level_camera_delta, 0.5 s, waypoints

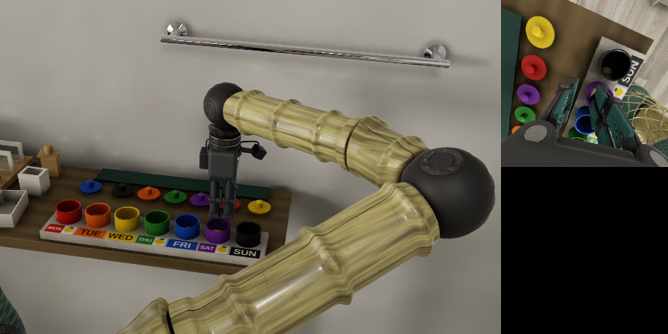R -28 636 963, 0 100 0, -7 0 -100, 31. Camera 714, 2 49 87, 100 -5 0

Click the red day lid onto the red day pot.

R511519600500500500499
